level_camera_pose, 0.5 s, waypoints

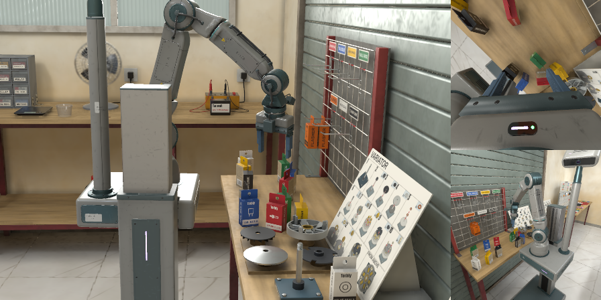R 160 450 1792, 4 99 15, 83 5 -55, 86. Base. Camera 674, 0 24 97, 100 -1 0
R540612698504599515583505445086 B500500500

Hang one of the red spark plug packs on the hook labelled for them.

R542625673526587543586500449086
